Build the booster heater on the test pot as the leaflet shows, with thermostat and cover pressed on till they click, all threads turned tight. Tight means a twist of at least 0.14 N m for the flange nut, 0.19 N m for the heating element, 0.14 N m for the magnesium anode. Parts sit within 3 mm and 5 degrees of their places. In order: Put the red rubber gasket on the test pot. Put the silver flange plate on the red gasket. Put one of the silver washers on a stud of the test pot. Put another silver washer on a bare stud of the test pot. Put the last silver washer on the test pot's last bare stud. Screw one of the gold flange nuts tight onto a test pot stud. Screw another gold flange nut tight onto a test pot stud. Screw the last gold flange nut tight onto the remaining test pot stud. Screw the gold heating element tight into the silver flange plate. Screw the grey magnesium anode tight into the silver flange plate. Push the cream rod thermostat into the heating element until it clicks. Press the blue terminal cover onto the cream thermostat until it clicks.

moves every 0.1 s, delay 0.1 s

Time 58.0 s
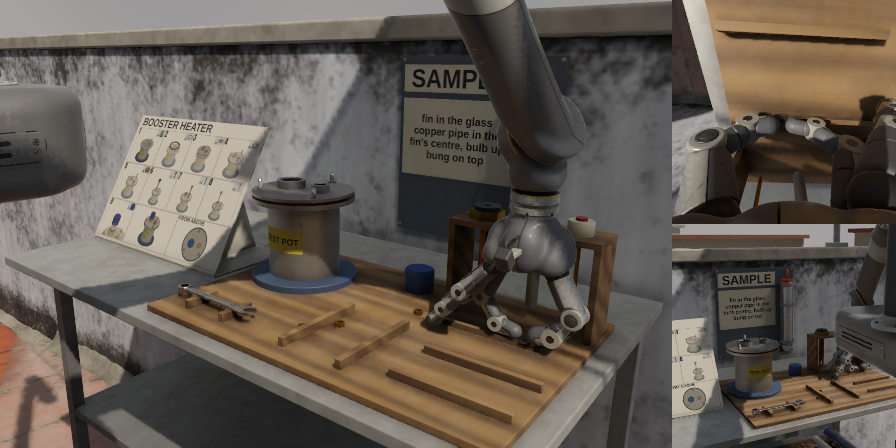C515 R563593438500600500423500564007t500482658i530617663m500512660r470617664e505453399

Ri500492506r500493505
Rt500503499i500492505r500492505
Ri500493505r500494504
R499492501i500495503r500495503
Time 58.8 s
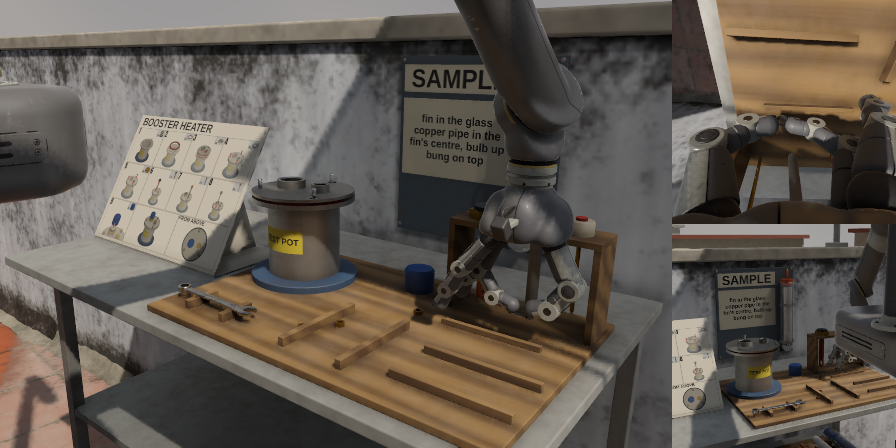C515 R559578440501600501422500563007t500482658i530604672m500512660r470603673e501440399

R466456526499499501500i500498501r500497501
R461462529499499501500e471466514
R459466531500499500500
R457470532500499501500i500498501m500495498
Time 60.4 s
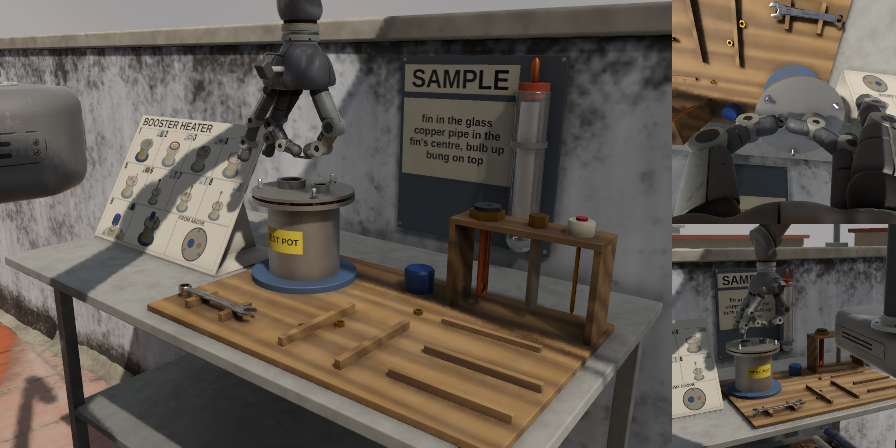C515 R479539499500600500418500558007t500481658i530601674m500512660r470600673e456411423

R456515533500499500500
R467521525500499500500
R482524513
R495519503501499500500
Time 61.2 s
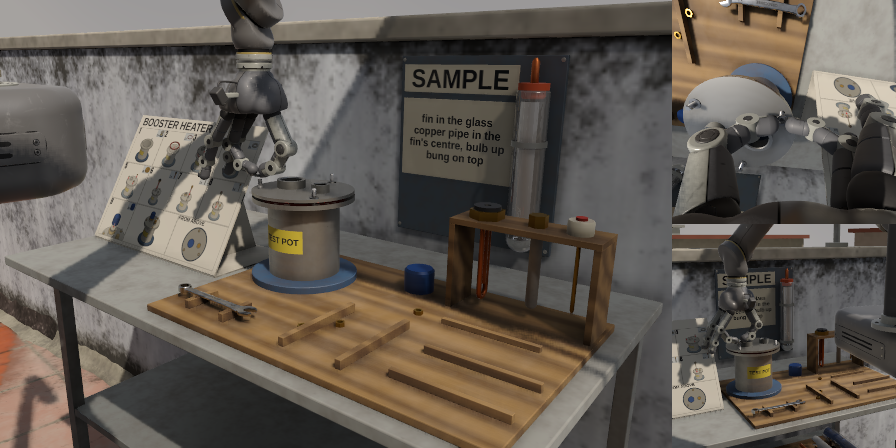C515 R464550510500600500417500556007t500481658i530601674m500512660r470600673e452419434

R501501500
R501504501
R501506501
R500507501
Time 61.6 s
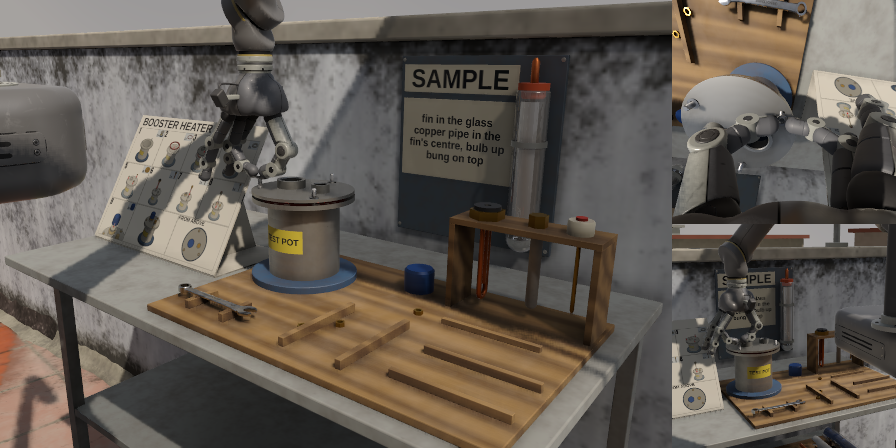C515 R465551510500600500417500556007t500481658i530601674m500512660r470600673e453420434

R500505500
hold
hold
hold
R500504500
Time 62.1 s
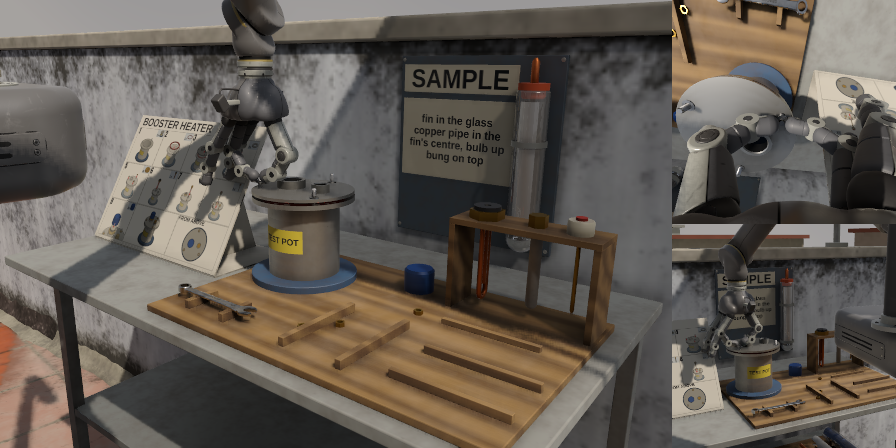C515 R465552510500600500417500556007t500481658i530601674m500512660r470600673e453421435

R500507500
R500505500
hold
hold
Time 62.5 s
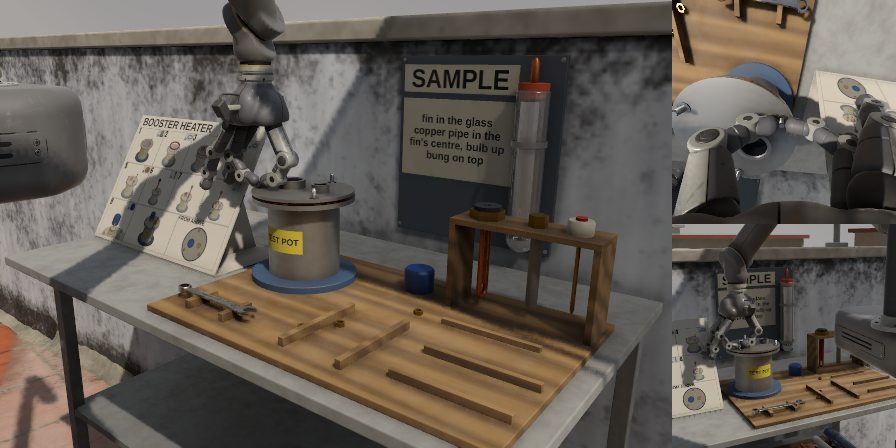C515 R465554510500600500417500556007t500481658i530601674m500512660r470600673e453422436

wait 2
Rt500502499m500498499
Rt500501500m500499500
Rt500498500m500502500
Rt500497500m500503500
Rt500495500m500505500
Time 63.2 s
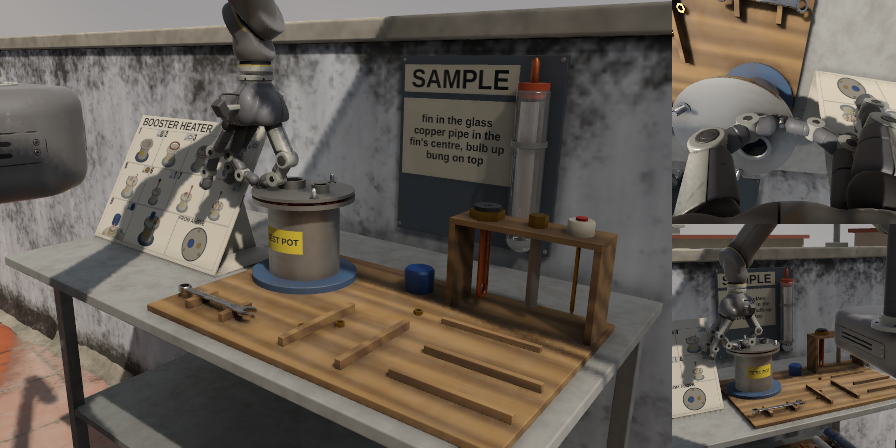C515 R465554510500600500417500556008t500481658i530601674m500513660r470600673e453422436

Rt500495500i500507496m500507500r500507496
Rt500498500i500515491m500506500r500514492
Ri500516489r500518488
Ri500513490r500515489
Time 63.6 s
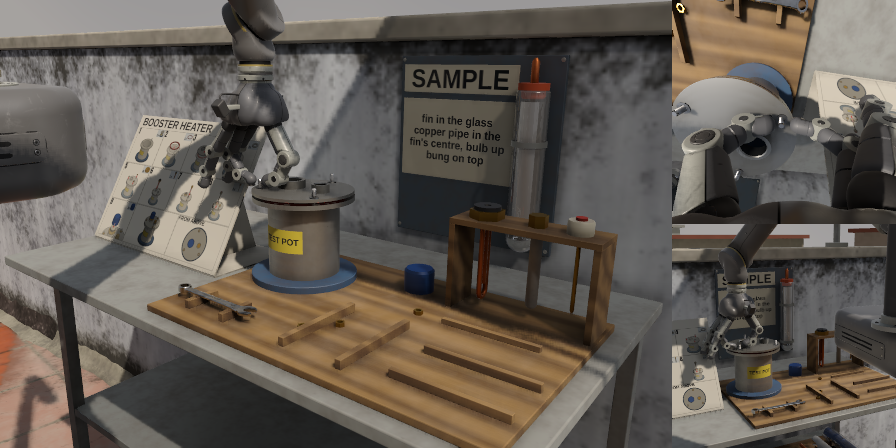C515 R465554510500600500417500556020t500476658i530611668m500520660r470610668e453422436

Ri500510492r500510492
Rt500501500i500507494r500506495
Ri500504497r500504497
R502493498500502500500i500501499
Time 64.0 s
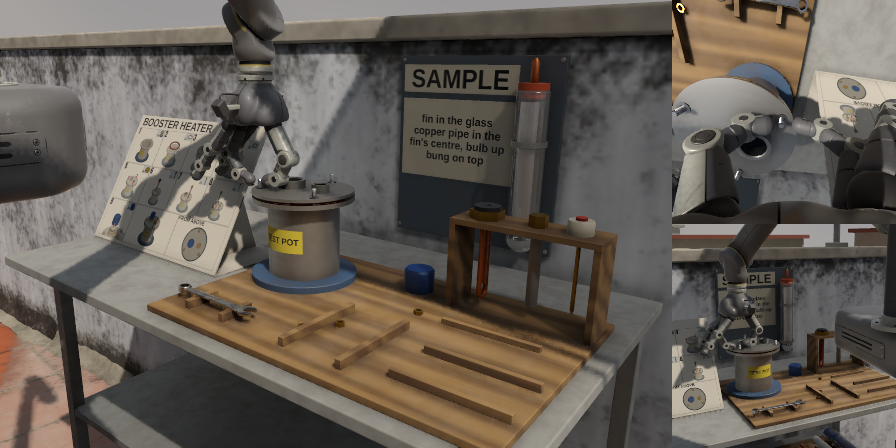C515 R465554510500600500417500556020t500477658i530623659m500521660r470623658e453422436

R505480495500504500500i500504497
R514472484500512500500i500503497
R527474468500523500500
R536480455500530500500
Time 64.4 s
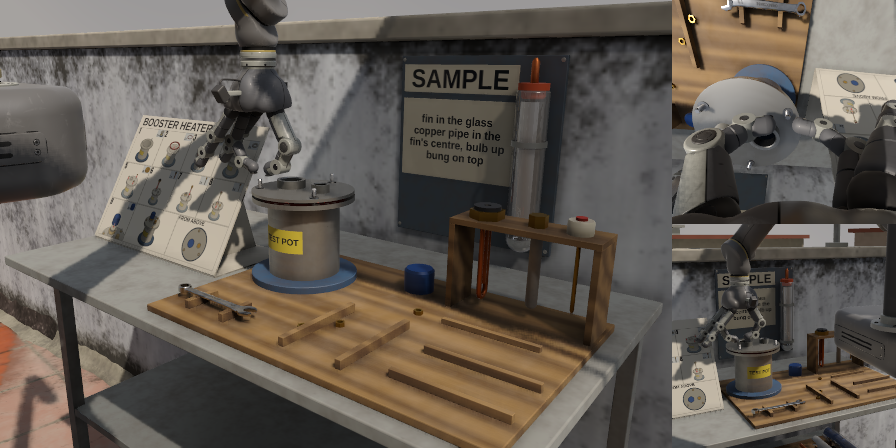C515 R469546505500600500426500567020t500477658i530625657m500521660r470625657e453413428

R538485450500533501500e499476471
R536490449500534501500
R535496449499535500500
R534506448499535500500
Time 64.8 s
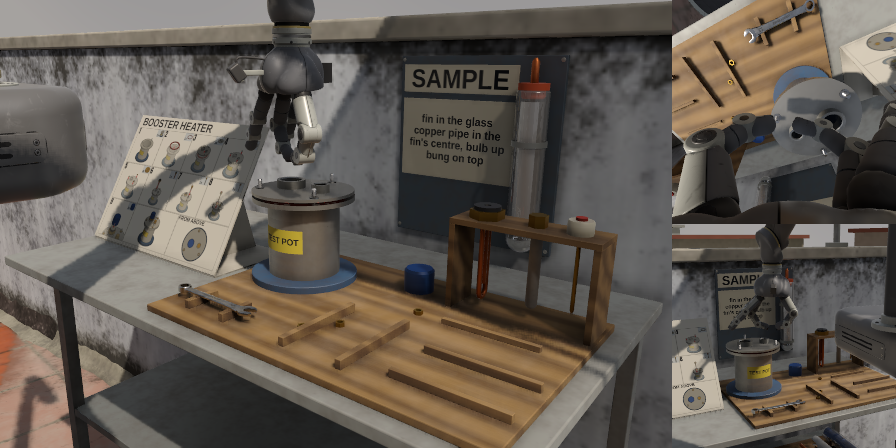C515 R486540483500600501469499595020t500477658i530625656m500521660r470625657e453404416

R533516449499536500500
R529528454499535500500
R523540461499533500500
R516550470500528500500
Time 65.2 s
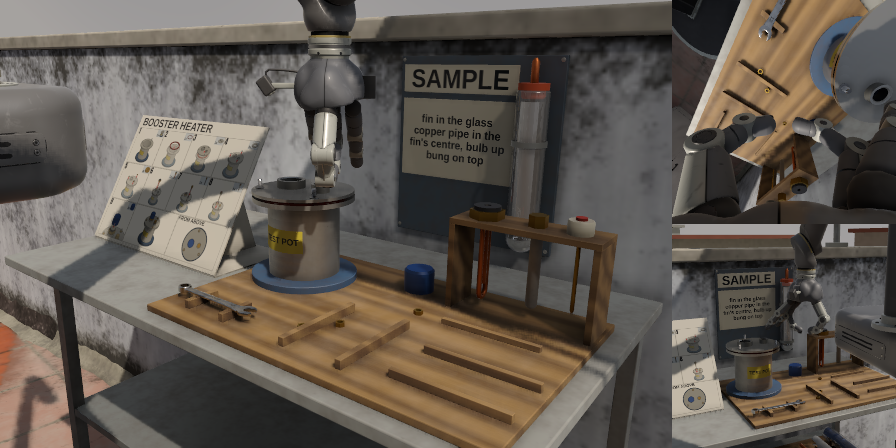C515 R499549462500600500523500597020t500477658i530625656m500521660r470625657e458406414

R509557480500523500500
R503560488500518500500
R498561496500514499500
R496553501500509499500
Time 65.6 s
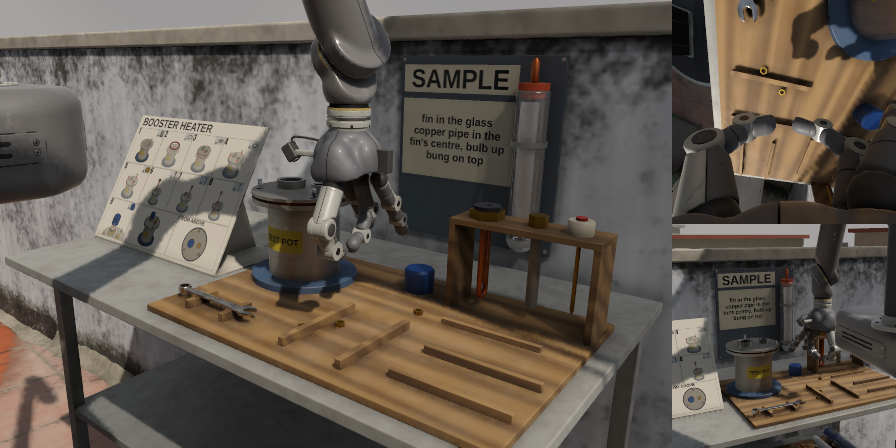C515 R503575454499600500555501584020t500477658i530625656m500521660r470625657e469421424

R495539503500505499500
R496523502501502499500
hold
R500501501
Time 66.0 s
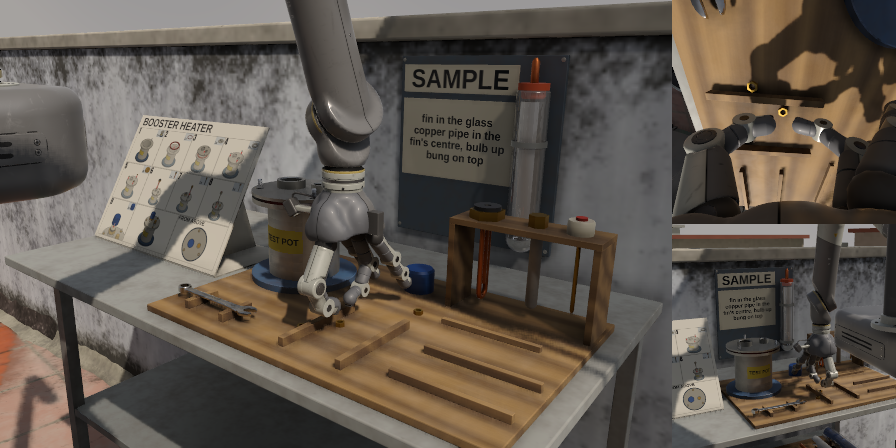C515 R501590454500600500561500579020t500477658i530625656m500521660r470625657e472429429

R500499501500500500500
hold
hold
R500500500
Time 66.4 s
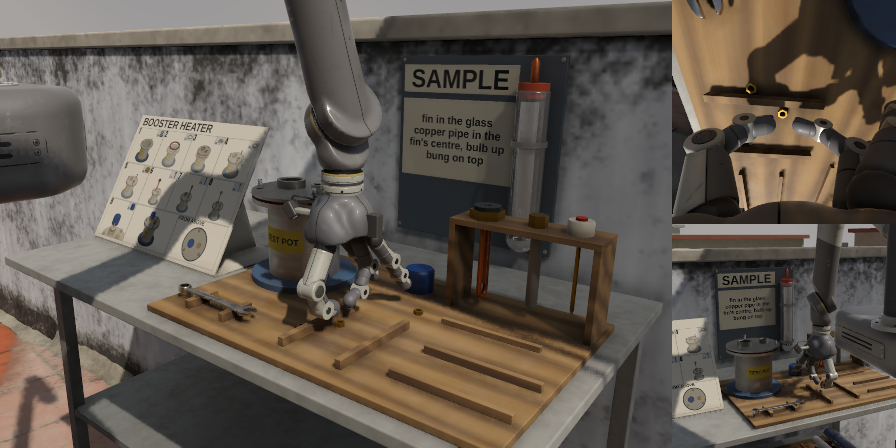C515 R501589454500600500561500579020t500477658i530625656m500521660r470625657e472429429

R500501500500501500500
R501504500500505500500
R501507499500509500500
R500510499
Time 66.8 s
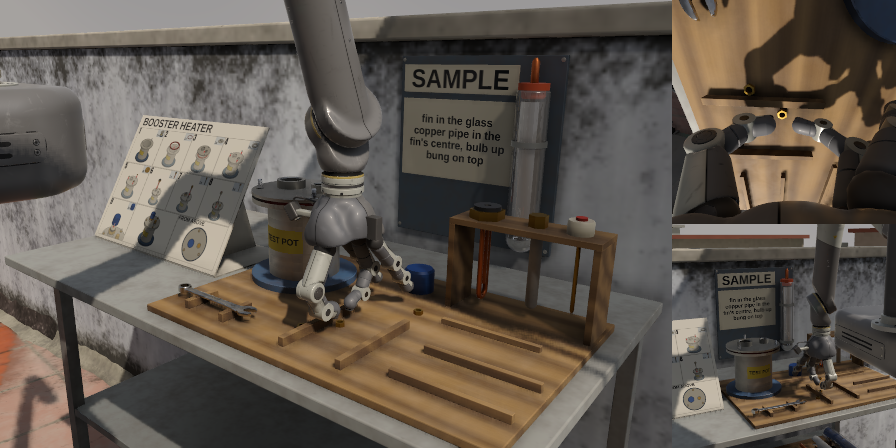C515 R502591454500600500567500574020t500477658i530625656m500521660r470625657e472431430

R500512499500502500500
R500508499
hold
hold
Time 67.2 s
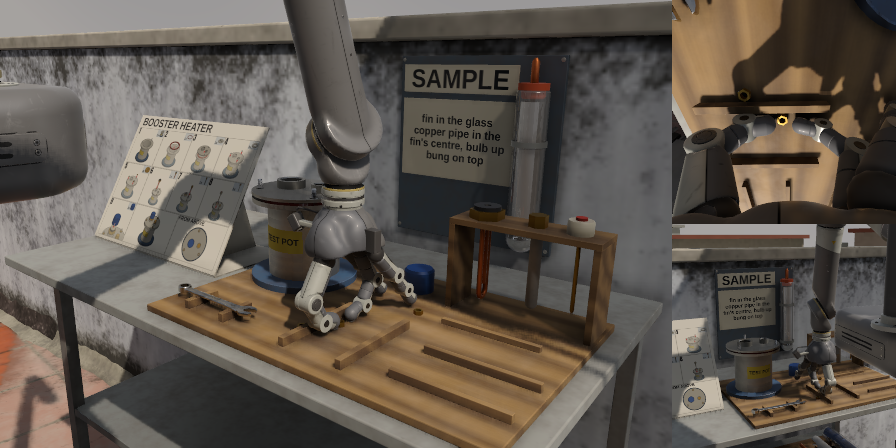C515 R502594454500600500568500573020t500477658i530625656m500521660r470625657e473433431

Rt500504500m500495500
Rt500505500
Rm500495500
Rt500504500m500495500
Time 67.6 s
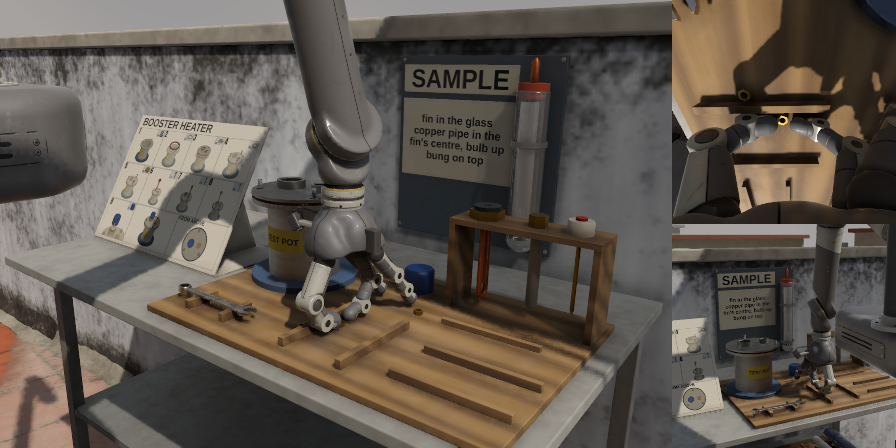C515 R501594454500600500568500573011t500481658i530625656m500516660r470625657e473433431

Rt500504500m500495500
Rm500495500
Rt500500499m500499499
Rt500502498i500497503m500495497r500498502
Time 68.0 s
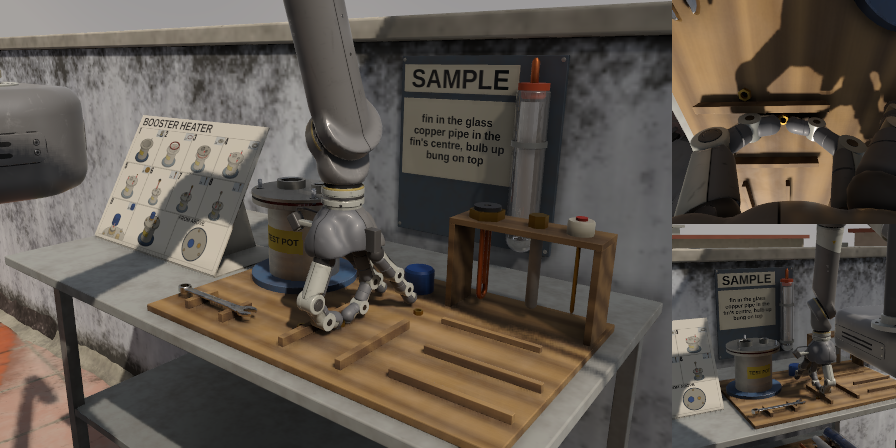C515 R501594454500600500568500573006t500483659i530625656m500513661r470625657e473433431

Rt500502497i500493506r500494505
Rt500504498i500493506m500494498r500493506
Rt500504498i500494505m500494497r500494505
Rt500505498i500493505m500493497r500493505
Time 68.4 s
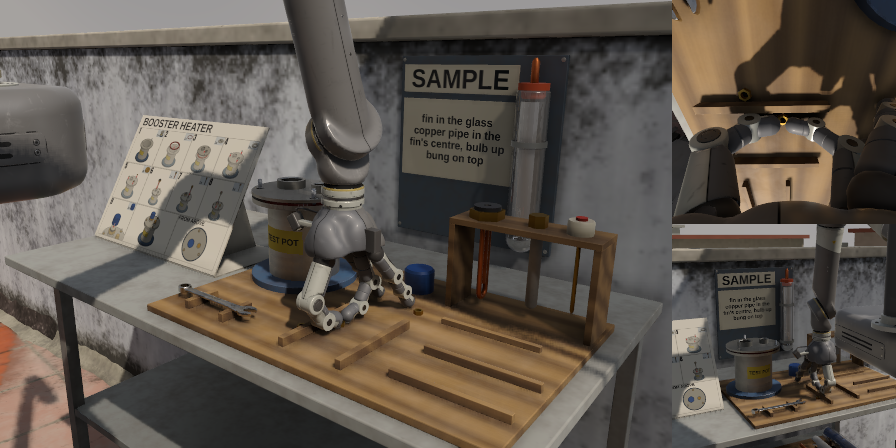C515 R501594454500600500568500573005t500483658i530618662m500512660r470618663e473433431

Rt500506497i500493505m500492496r500493505
R500498500i500493505m500491496r500493505
R499486501500502500500i500492505m500490495r500492505
R498471505500505500500t500507496i500492505m500489494r500492505
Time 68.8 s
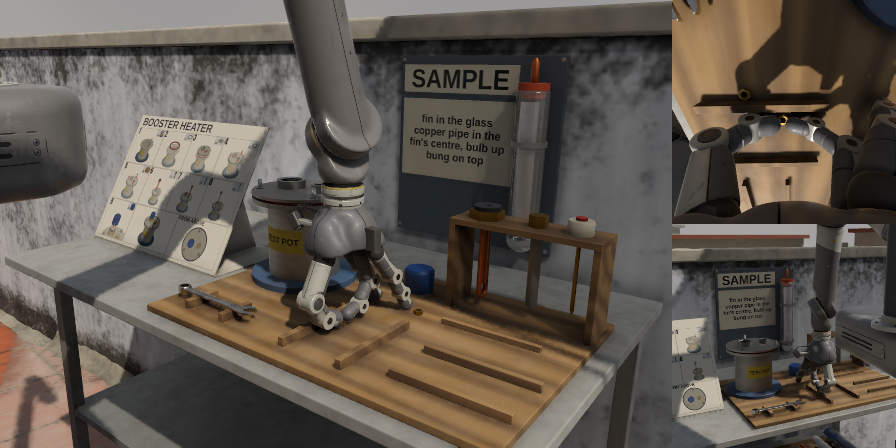C515 R501592454500600500569500572005t500483658i530610668m500512660r470610668e472431430

R496457515500509500500t500508496i500493504r500493504
R492451524499513501500i500492504m500488493r500492504
R490450530499515501500i500492504r500493504
R489452535500515500500t500508495i500493504r500493504
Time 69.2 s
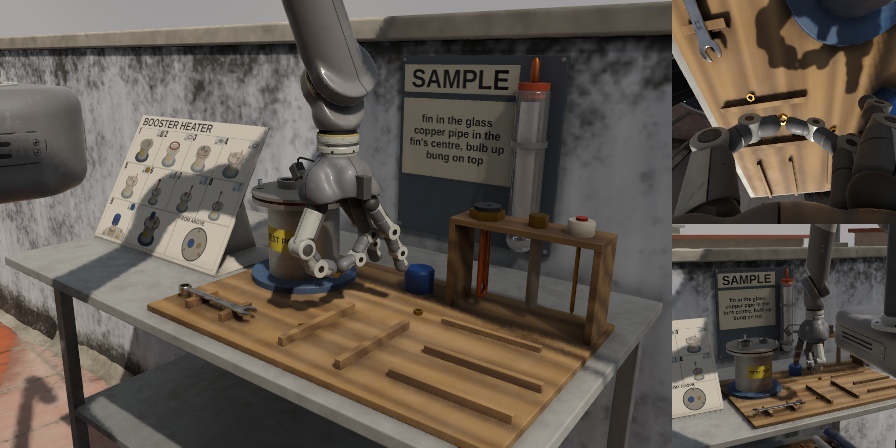C515 R498571463500600500581500559005t500483659i530600673m500512660r470601673e459418429

R489454538500514500500
R488457539499512500500i500496502r500496502
R488460541499509500500
R488467539500506500500
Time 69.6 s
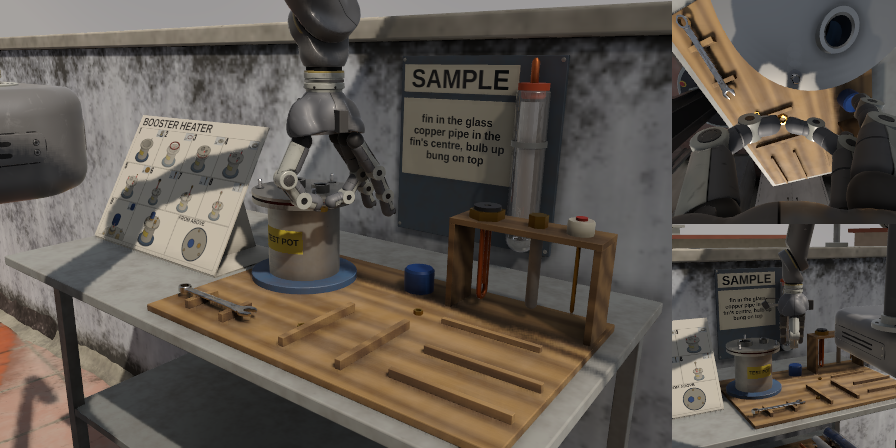C515 R493552481500600500591500542005t500483659i530595676m500512660r470596676e445412430

R491484530
R495500518
R498505508500500501500
R499502502
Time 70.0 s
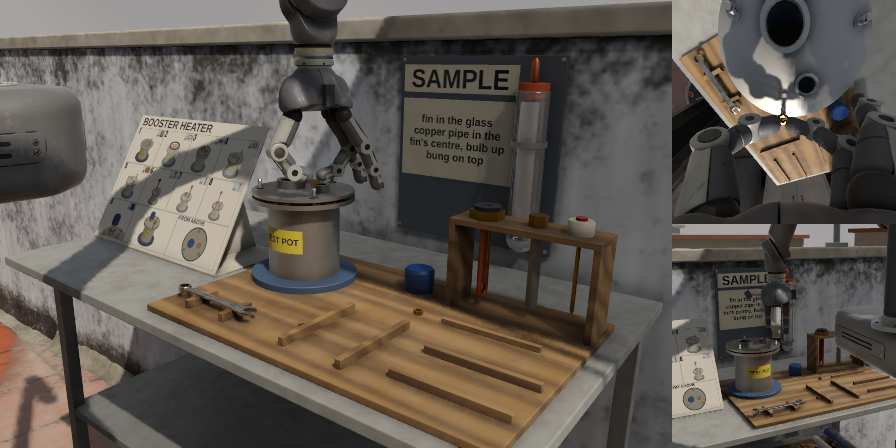C515 R490549490500600500592500540005t500483659i530595676m500512660r470596676e442414433

hold
hold
R500503500
R501506499
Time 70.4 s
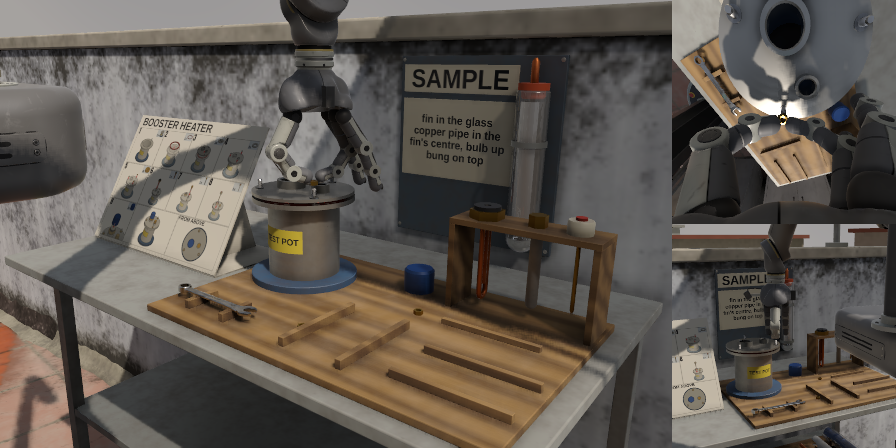C515 R490549490500600500592500540005t500483659i530595676m500512660r470596676e443414433

R501507499
R500505500
R500503500
hold
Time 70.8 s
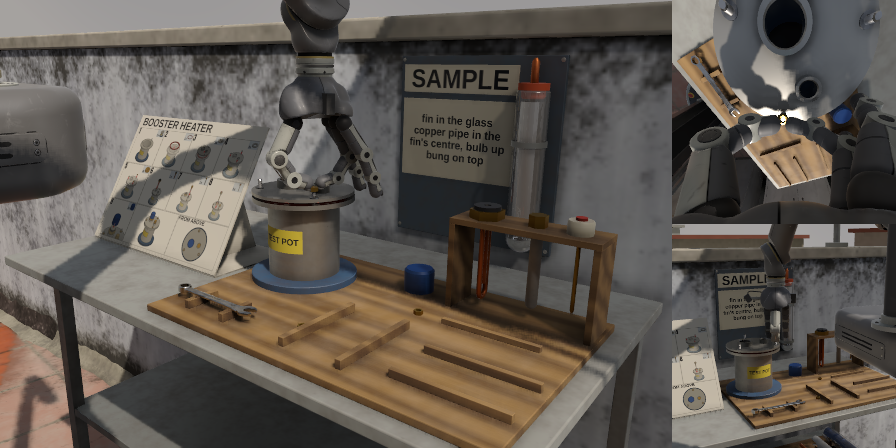C515 R490551490500600500592500540005t500483659i530595676m500512660r470596676e443415434

hold
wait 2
R500503500
R500506500
hold
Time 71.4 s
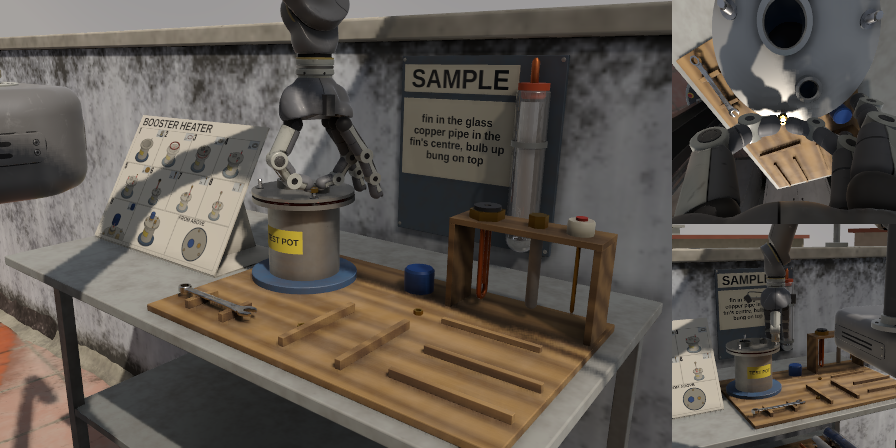C515 R491552490500600500592500540005t500484659i530595676m500512660r470595676e443416435

hold
R499501499501523499500t500510494i500502499m500484491r500501499
R499501498503546498500t500517489i500505498m500475483r500504498e478500507
R498501498505553499500t500520487i500504498m500470478r500503498
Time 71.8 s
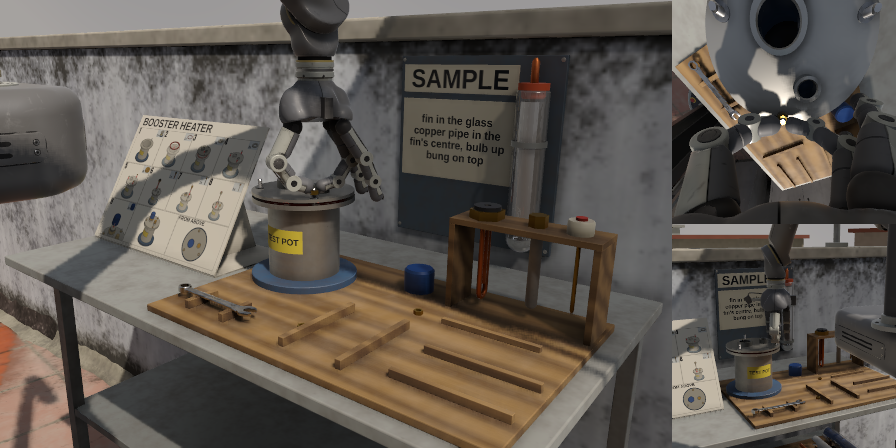C515 R490553490501600502599499517005t500483658i530596676m500512660r470596676e439416436

R499501498506554500500t500521486i500502499m500469477
R499501498506554501500m500468476
R499502499506553501500t500521485i500499500m500468475r500499500
R499502499504554502500t500522484m500467474r500499501
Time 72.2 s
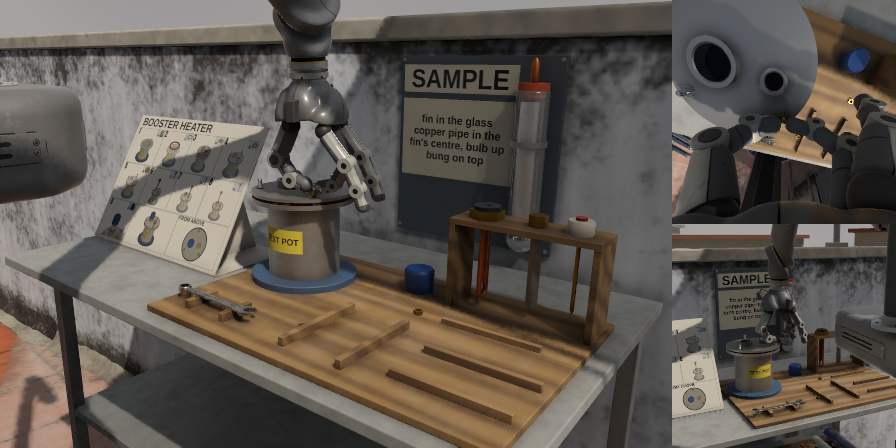C515 R490553489505600509580502440005t500484659i530599675m500512661r470598674e430416438

R499502499503554504500i500498501r500499501
R499501499502554505500
R499501500502553505500t500523483i500498501m500466473r500498501
R499502500502553505500
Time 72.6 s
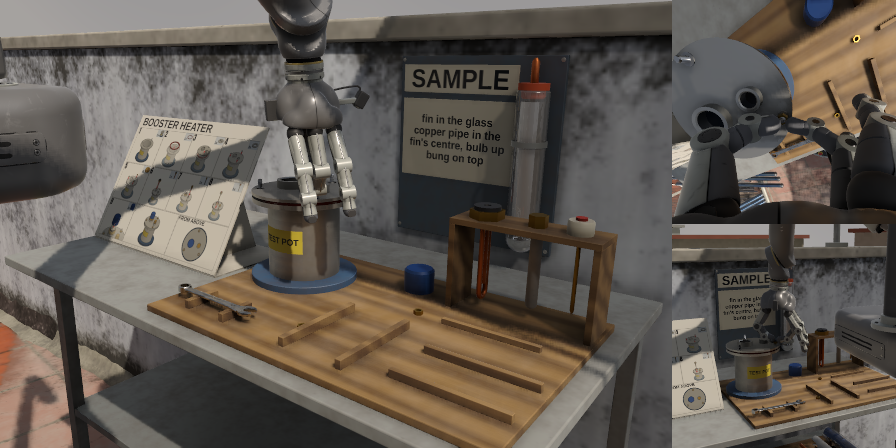C515 R490553489506599509510508401005t500484659i530597675m500512660r470597675e420421444

R499502500503554505500
R499502500503554505500
R500502500502554505500
R500502500502554505500
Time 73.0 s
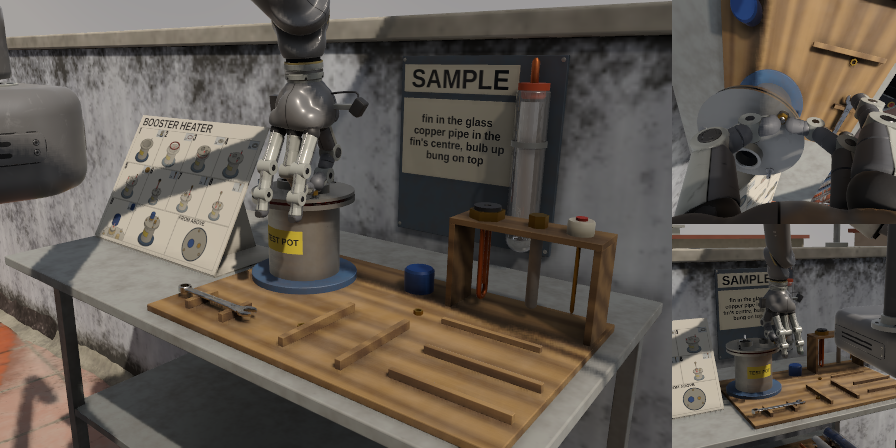C515 R489553490505599509434510426004t500483659i530596676m500511660r470596676e411429449

R500502500503549504500
R500502499502531502500
hold
hold
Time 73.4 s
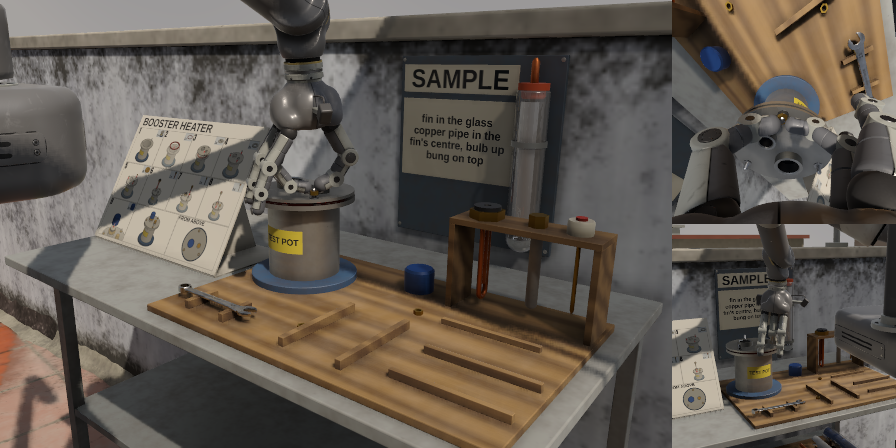C515 R489553490506599508404508475004t500484659i530596676m500512660r470596676e406435452

R500502499500500501500
hold
hold
R500502498500499500500t500519487i500499500m500473481r500499500
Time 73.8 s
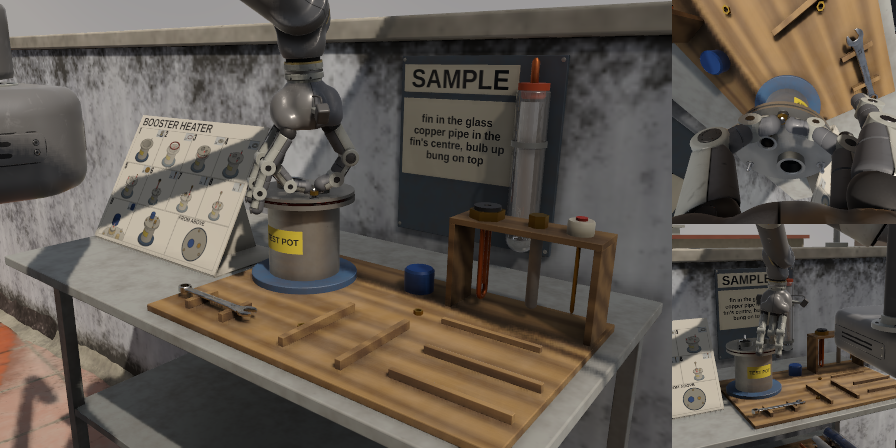C515 R489553490506599508403508475004t500484659i530596676m500512660r470596676e406435452

R500502498500494500500t500507496m500490495
R500502497498475499500t500499500i500501500m500501500r500501500
R501502497497456497500t500498500i500501500m500502500r500501500
R501502497497448496500t500496500m500504500
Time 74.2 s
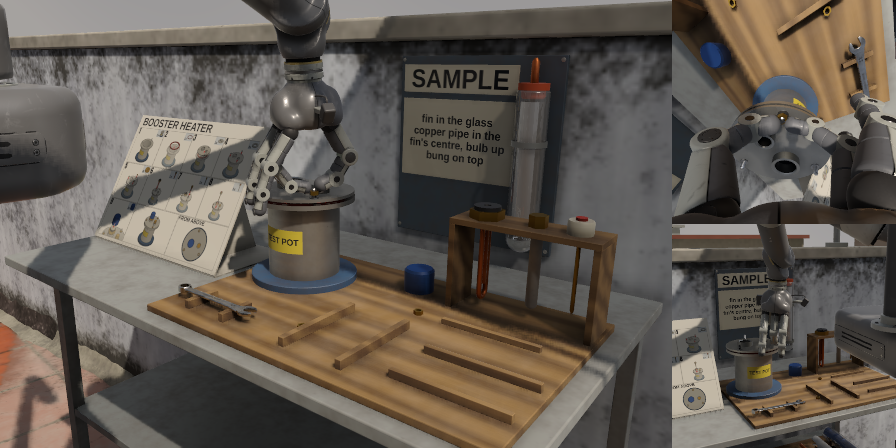C515 R489553490505600508413509451005t500483659i530596676m500512660r470596676e410431450

R500501498498446496500t500495500m500504500
R500500500498446496500
R501500500497446495500t500497500m500502500
R501499500497446495500t500500499i500508496r500508496
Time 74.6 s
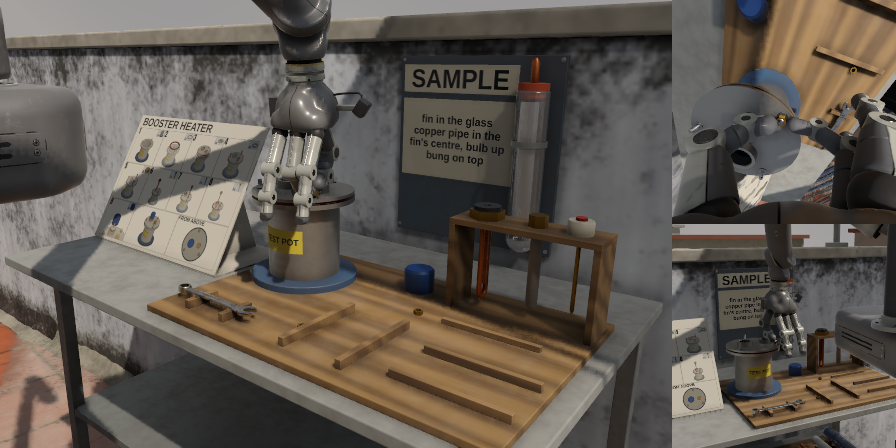C515 R490553489505599508479509403014t500478659i530596676m500516660r470596676e419423445

R500499500498447495500t500502500i500517491r500517490
R501499500498447495500t500503500i500517490r500521487
R501500500498447495500t500503500i500516489r500516489
R501500501498447495500t500502499i500512491r500512491
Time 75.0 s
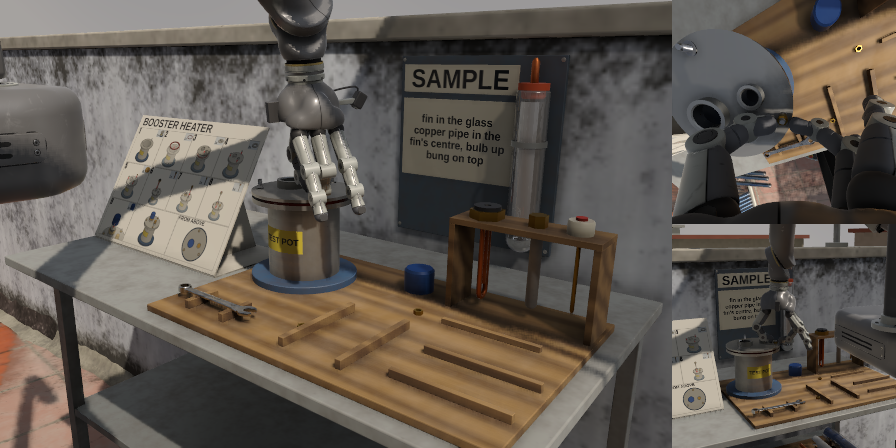C515 R490553489506599509558504419013t500480659i530612667m500517661r470615665e429416439

R501500500498447494500i500510492r500507494
R500499500498447494500
R500499500497447494500i500502498r500501499
R500500501497447493500i500502498r500504496
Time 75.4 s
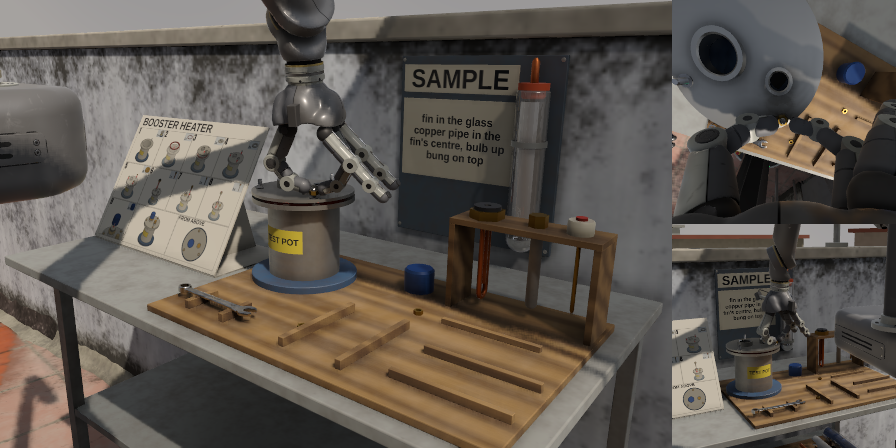C515 R490553490507599511599494488012t500481658i530623659m500517661r470621660e438413433

R500500501498447493500
R500499500498447493500i500503497
R500500499498447492500r500503497
R499500500497448492500
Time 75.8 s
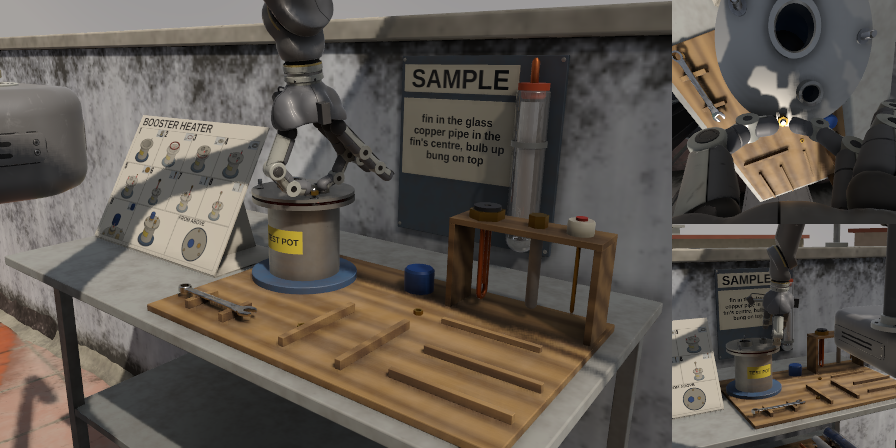C515 R490553490508599514574485565012t500481658i530622659m500517661r470621660e446410427

R499500501497452492500i500504496
R499500500499470495500r500503497
hold
hold
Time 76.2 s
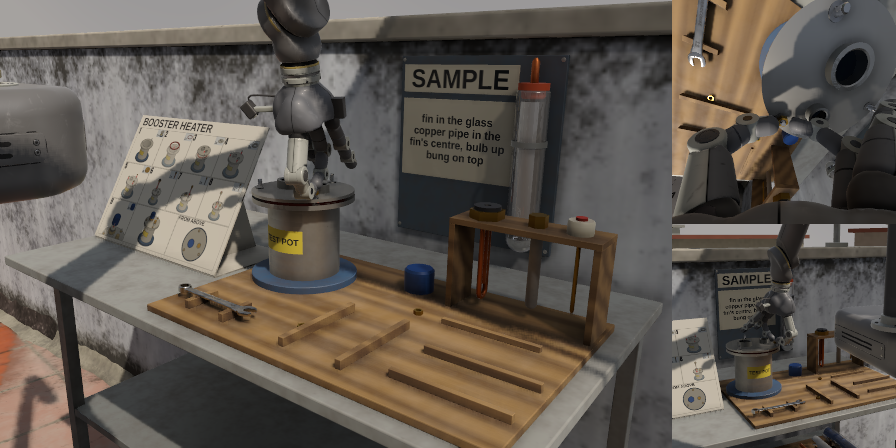C515 R490553490509598516525482595012t500481658i530622659m500517661r470620661e450409424

R500500500500501500500r500503497
Rt500504500i500503497m500495499r500505495
R501500500t500505500
R500500501500501500500m500495500e497501504
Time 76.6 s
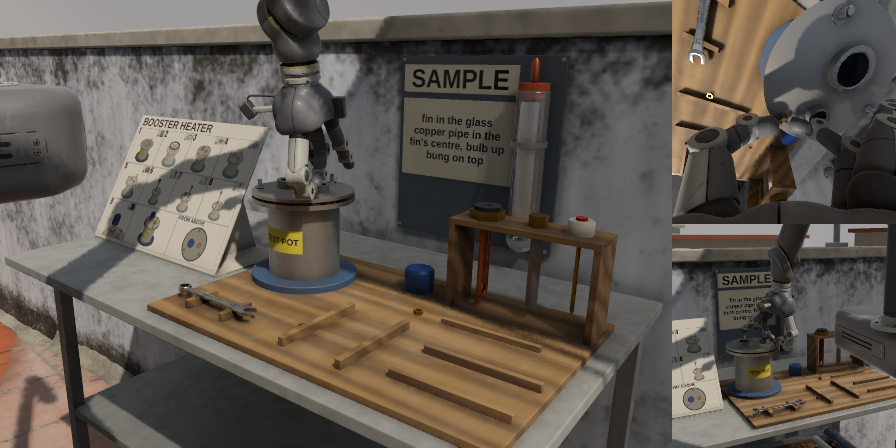C515 R490553490509598516526482595008t500483658i530622660m500514660r470619662e450409424

R500500501500502501500t500500499i500503497m500499500e496501504
R500501501500507501500t500508495i500501499m500486492r500503497e497502503
R501501501501525504500t500516489i500498502m500475482r500500499
R501500500502544507500t500522485i500495504m500467474r500497503
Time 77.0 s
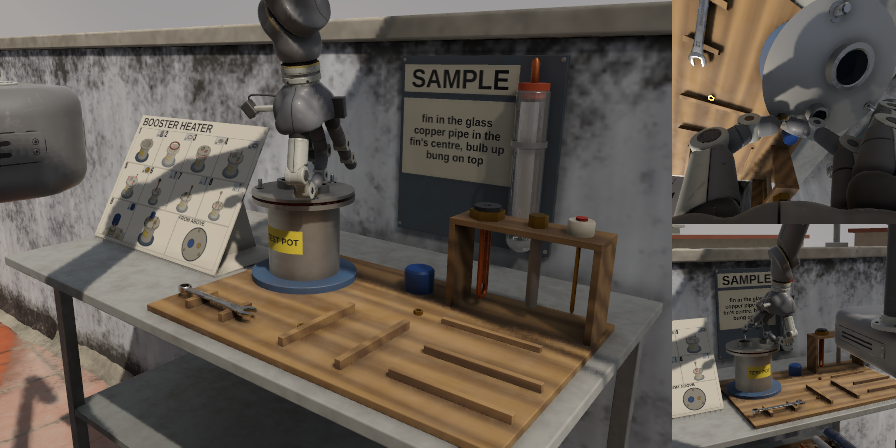C515 R490553490509598515536482592006t500483658i530620661m500513661r470618663e448410426

R501500500502552508500i500493505r500495504
R501500500503553508500t500523485i500492506m500466473r500495503
R501501500503553508500i500492505r500495504
R501501500503553507500i500492505r500496503
